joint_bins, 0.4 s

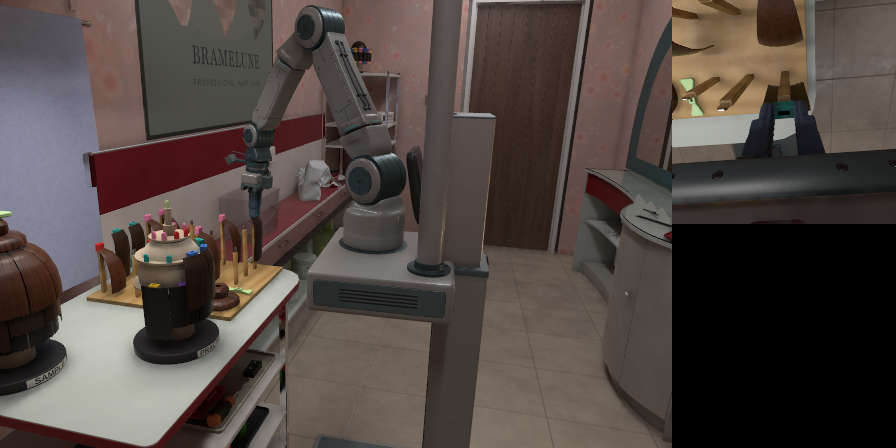R joints 30 23 1 123 4 30 -29, 438 -199 990, 8 0 -100, -5 -100 -1, 18. Torso joints 597. Base. Camera -76 1142 1355, 19 -94 -27, -98 -20 2

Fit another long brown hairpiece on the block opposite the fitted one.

125 93 126 112 123 178 134 29 128 128 128 128
